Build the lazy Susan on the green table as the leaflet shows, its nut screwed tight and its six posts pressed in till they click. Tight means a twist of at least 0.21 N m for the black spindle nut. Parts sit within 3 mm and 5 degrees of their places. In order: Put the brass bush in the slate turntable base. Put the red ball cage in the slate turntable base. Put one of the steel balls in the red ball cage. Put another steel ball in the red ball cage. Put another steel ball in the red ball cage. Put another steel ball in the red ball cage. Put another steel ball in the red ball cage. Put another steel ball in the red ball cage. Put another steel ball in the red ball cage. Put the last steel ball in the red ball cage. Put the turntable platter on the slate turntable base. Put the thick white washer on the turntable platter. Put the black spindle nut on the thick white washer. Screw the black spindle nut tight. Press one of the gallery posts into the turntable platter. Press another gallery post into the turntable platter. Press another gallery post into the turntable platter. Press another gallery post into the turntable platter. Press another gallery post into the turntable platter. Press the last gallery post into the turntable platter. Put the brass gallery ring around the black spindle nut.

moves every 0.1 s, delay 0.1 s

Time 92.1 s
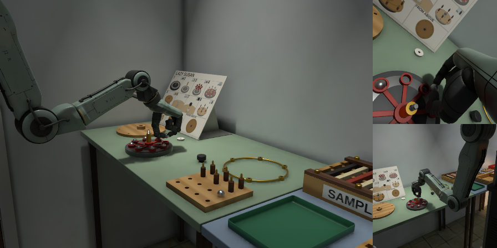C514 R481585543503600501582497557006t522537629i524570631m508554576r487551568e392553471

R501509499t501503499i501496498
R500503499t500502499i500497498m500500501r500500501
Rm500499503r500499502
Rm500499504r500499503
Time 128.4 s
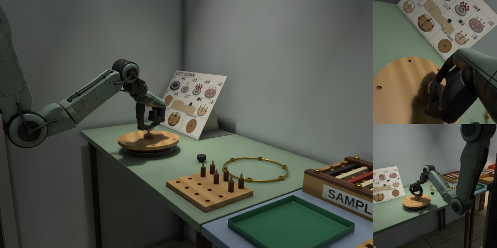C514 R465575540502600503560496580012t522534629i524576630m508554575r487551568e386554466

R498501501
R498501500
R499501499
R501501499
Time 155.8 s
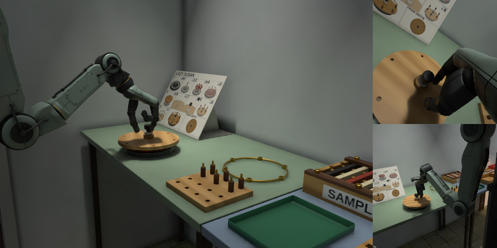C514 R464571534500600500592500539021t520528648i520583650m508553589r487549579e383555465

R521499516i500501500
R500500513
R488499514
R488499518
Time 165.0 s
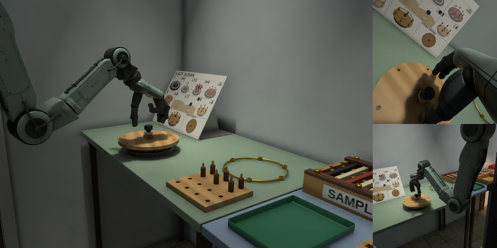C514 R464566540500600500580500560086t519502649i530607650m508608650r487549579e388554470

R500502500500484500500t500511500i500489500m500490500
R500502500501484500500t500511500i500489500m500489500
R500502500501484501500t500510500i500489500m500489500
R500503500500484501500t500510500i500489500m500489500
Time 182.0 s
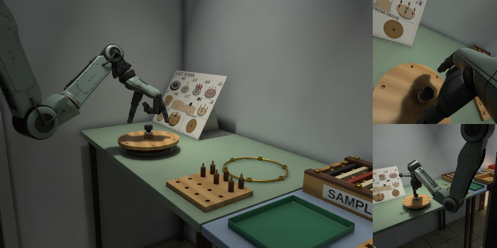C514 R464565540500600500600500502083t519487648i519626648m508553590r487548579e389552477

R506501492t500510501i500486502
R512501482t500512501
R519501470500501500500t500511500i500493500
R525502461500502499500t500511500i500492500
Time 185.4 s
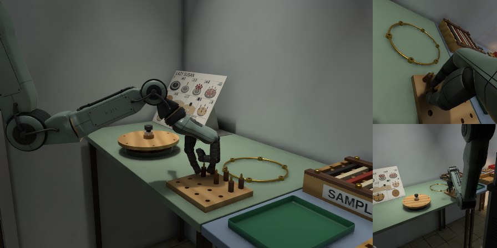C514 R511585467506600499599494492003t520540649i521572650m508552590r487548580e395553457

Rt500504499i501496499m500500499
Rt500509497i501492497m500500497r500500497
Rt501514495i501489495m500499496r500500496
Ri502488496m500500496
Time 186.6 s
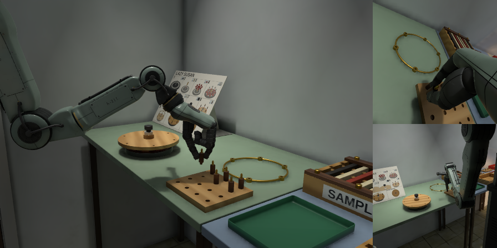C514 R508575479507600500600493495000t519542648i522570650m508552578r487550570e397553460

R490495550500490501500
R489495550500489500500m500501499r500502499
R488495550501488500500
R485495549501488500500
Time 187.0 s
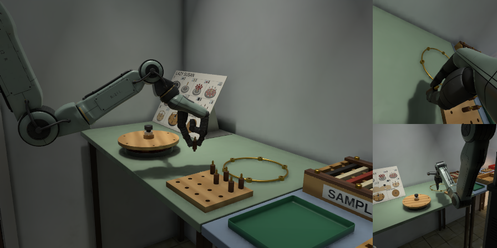C514 R504573499506600499600494507001t519542648i522570650m508554577r487551568e398552464

R482495548501488500500
R479495546501487500500
R476495545501487501500
R473495543501488501500
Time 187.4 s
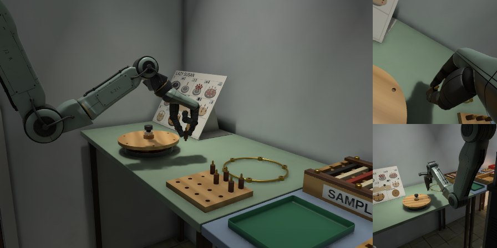C514 R497571520506600501596493526001t519542648i522570650m508554576r487552568e397552469

R470495541501488500500
R466495538500488500500
R464495537500488501500
R463495536501488501500
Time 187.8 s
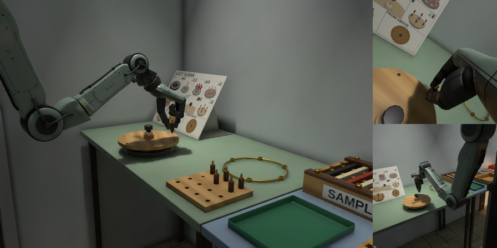C514 R482568541506600502589494545001t519542648i522570650m508554576r487552568e394552474

R463496534501489501500
R462498533501491500500
R463500533500494500500
R469506528500496501500
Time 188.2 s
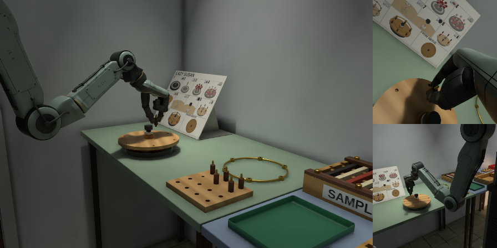C514 R467567555506600503582493557001t519542648i522570650m508554576r487552568e391552476

R477512521
R488515511501499501500
R496514503
R500508499
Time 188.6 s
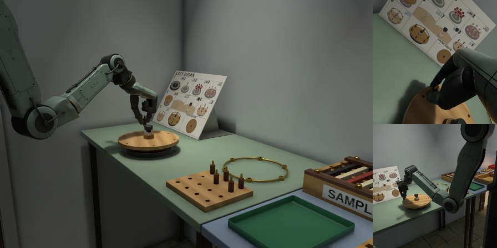C514 R457571564505600503580494560001t519542648i522570650m508554576r487552568e388552477

hold
hold
R500500500
hold
R500502500
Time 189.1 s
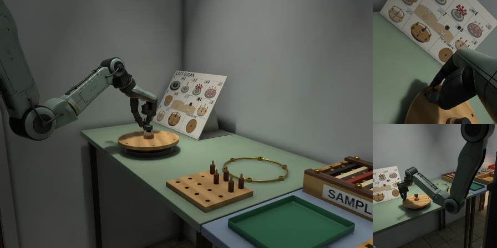C514 R457573564505600504580494560001t519542648i522570650m508554576r487552568e387552476

R500503500
R500503500
R500502500
R500502500
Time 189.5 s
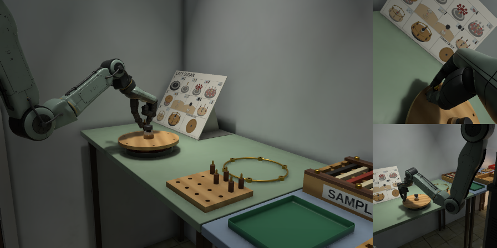C514 R457574564505600504579494560001t519542648i522570650m508554576r487552568e387553476

R500502500
R500502500
R500502500t504513496
R500503499
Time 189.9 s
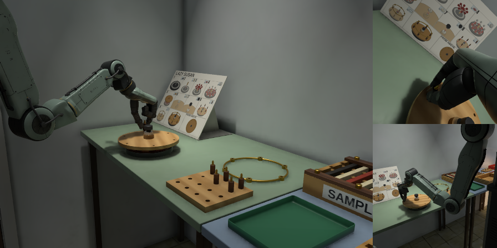C514 R457575564505600504579494560001t520542648i522570650m508554576r487552568e387553475

R500504499
R500504500
R500503500
R499503500
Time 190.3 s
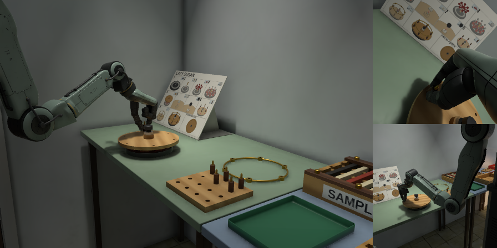C514 R457577564505600504579494560001t521542648i522570650m508554576r487552568e386553475

hold
R500502500
hold
Rt501510497i501491497
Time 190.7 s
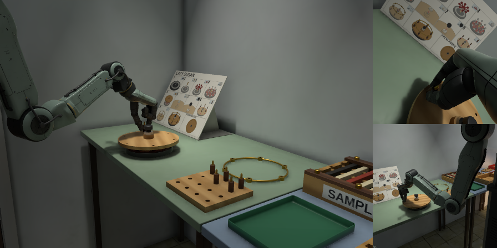C514 R457577564505600504579494560001t521542648i522570650m508554576r487552568e386553475

R500501500t500503499i500497499
Rt500499500i500501500
hold
R500500500t500499500i500501500
R500493500
R500485500t501497500i500503500
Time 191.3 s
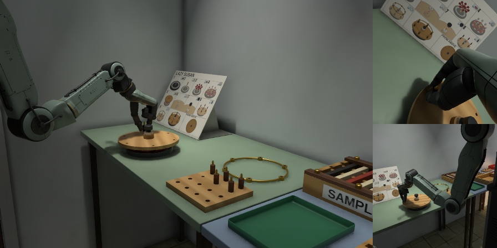C514 R457577564505600504580494560004t521540649i521572650m508554576r487552568e386553475

R500474499t500493500i499507500m500499503r500498503
R502467497t499490500i498510500m500499504r500497507
R509471486500501500500t499491500i499509500m500499509r500497508
R516480473500502500500t499494500m500500506r500499507
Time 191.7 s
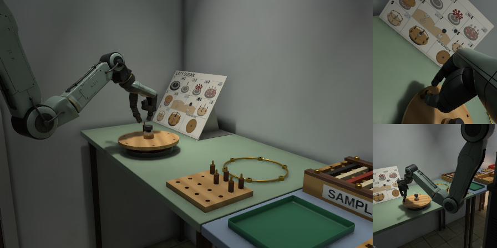C514 R457565563505600504580493560016t520532649i520581650m508553580r487549573e389552478

R522489462499504500500m500501505r500499505
R526496456499506500500m500500503
R526501454500508500500m500500503r500500502
R527503454500509500500
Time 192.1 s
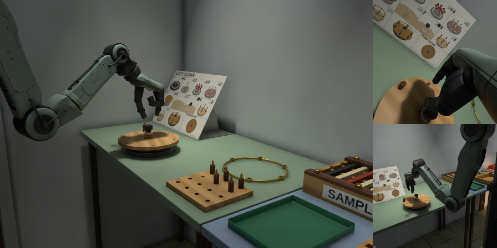C514 R466561548505600504583494556022t520528649i520585650m508553586r487548579e390552474

R527504455499510500500m500500502
R527504455499511500500i499500500
R526505454499512500500
R526505454499512500500m500500501
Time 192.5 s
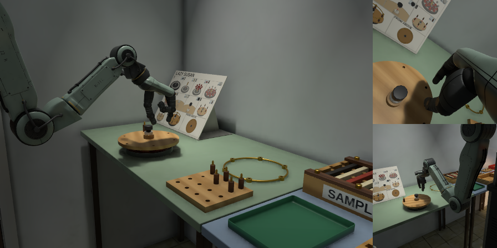C514 R479563525505600503591494540022t520528649i520585650m508553589r487549580e390554466

R527504455499511499500
R527504455499511499500
R527504455499511500500
R527504455499511500500
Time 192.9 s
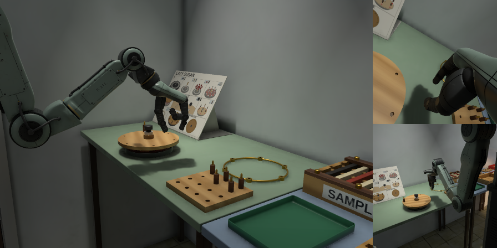C514 R489564507506600502596494526022t520528649i520585650m508553589r487549580e391554463

R527504455499512499500
R526504454499512499500
R527504454499511499500
R527504455499511499500
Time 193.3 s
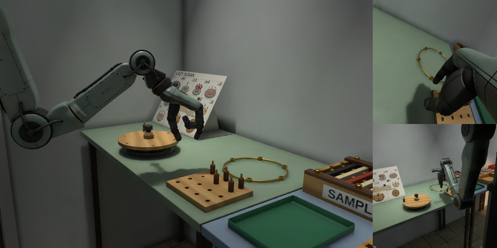C514 R501566486506600501599494509022t520528649i520585650m508553589r487549580e395553460

R527504455500510500500
R527505456500508499500
R525509458499505499500
R521512464499503499500
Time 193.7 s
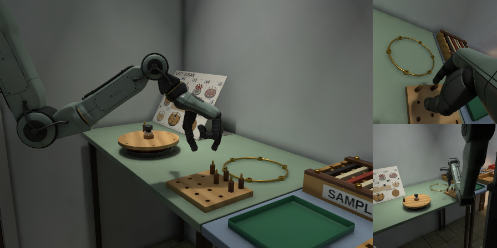C514 R514569464506600501600494494022t520528649i520585650m508553589r487549580e404551456

R514513477499502499500
R507512489
R502508497
hold
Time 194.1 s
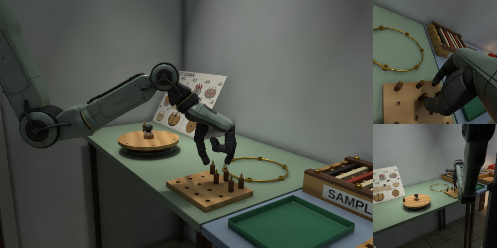C514 R519574455506600500599494492022t520528649i520585650m508553589r487549580e405550454

hold
R500499500500500500500
hold
R500501501t500502500i500498500
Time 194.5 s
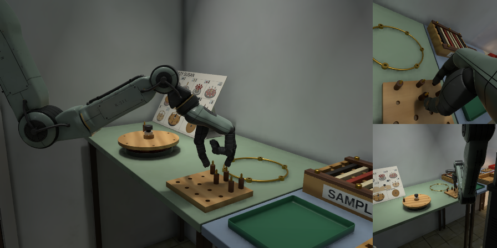C514 R519574454506600500599494492022t520528649i520585650m508553589r487549580e405550454

R500508501t500505500i501495500
R500516500i501495500
R500520500t500504500i501495500
R500519500t500504500i500495500
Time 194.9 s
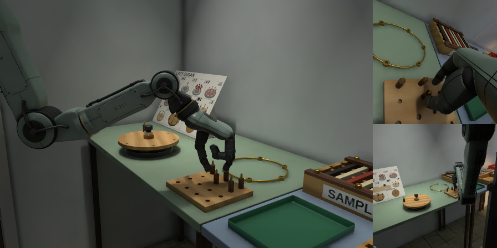C514 R519580455506600500599494492015t520532649i521580650m508553589r487549580e403551454

R500514500t500504500i500495500
R500508500t499504500i500495500
Rt500504500i501495500
Rt500504500i501495500
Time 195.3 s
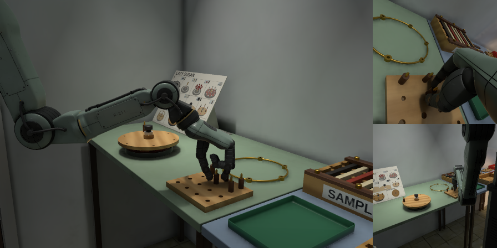C514 R519585455506600500599494492007t519537649i521573650m508553590r487549580e402551454

Rt500504500i501495500
Rt500504500i500495500
Rt500502499i500497499
Rt501507498i501493497m500500498r500500498
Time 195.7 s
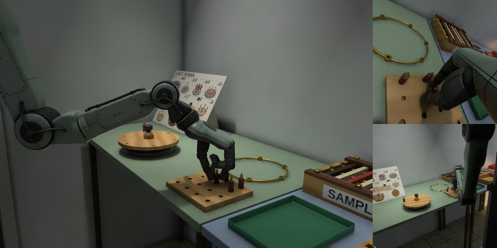C514 R519584455506600500599494492003t519539649i521570651m508553590r487549580e402551454

Rt501512496i502489495m500499496r500500496
Rt501513496i502489496
R500499500m500500496r500500496
R500493500i502489497m500500496r500500497
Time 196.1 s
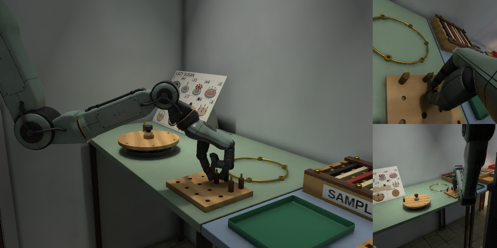C514 R519584455506600500599494492001t519541648i522569650m508552585r487549575e402551454

R498486502m500500496r500500497
R491481510m500500496r500501497
R483479519500499500500
R474484530500496500500t503511497m500500496r500501497
